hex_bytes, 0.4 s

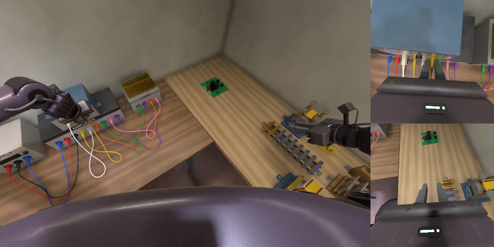R 434 489 290, -34 70 63, 88 0 48, 24. L -451 529 369, -28 86 41, 83 0 56, 12. Base. Camera 1476, 0 85 53, 100 0 0

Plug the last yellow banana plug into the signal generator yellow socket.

7F68057F8800800800C7987C80181B80484D7E3FFF7FB7FD800
